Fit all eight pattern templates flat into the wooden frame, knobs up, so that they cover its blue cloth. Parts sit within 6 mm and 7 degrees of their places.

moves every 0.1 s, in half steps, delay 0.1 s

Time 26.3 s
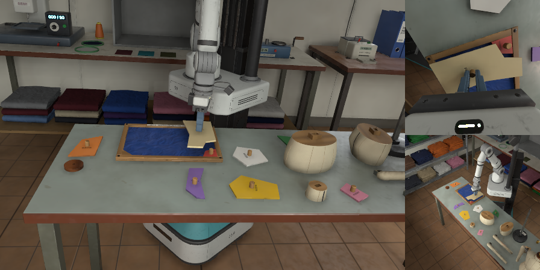C527 R509623511498600496487495401013e511474543

hold
hold
hold
hold
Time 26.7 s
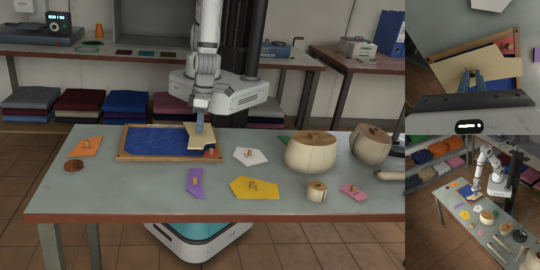C527 R509623511498600495487495401013e511475542

R499510498
R496522498
R496522498
R500512500
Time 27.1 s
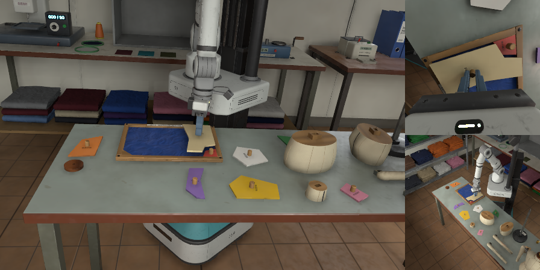C527 R509627510498600496487495401013e510478538

R502504503
R502502503
R499504503503500498500
R500506500506500498500
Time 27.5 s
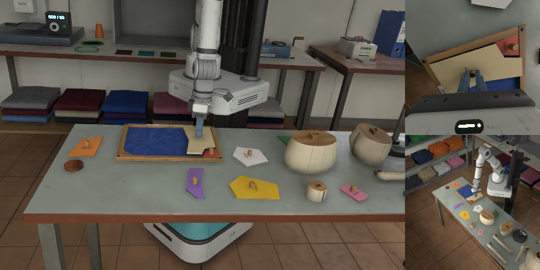C527 R509628511498600496487495401013e511478537

R500506500506500498500
R500506500505500497500
R502504499
R504502499
